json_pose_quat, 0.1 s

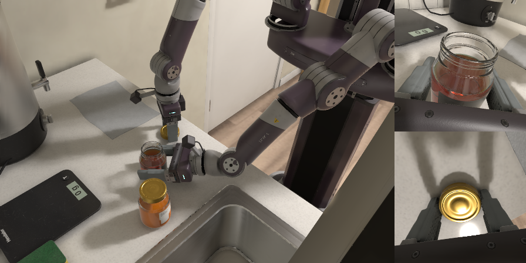R 510 -250 12, -1 1 -100, -47 -88 0, 58. L 654 -173 41, 57 -80 -21, -82 -58 -1, 73. Camera 992 323 696, -53 -51 -68, -70 71 2
{"right": {"position": [0.510, -0.250, 0.012], "rotation": [0.002, -0.970, 0.242, 0.007], "gripper": 0.058}, "left": {"position": [0.654, -0.173, 0.041], "rotation": [0.287, 0.690, -0.359, 0.560], "gripper": 0.073}}

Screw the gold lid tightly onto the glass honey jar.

{"right": {"position": [0.509, -0.250, 0.012], "rotation": [0.002, -0.970, 0.242, 0.008], "gripper": 0.024}, "left": {"position": [0.654, -0.173, 0.040], "rotation": [0.286, 0.687, -0.360, 0.562], "gripper": 0.035}}
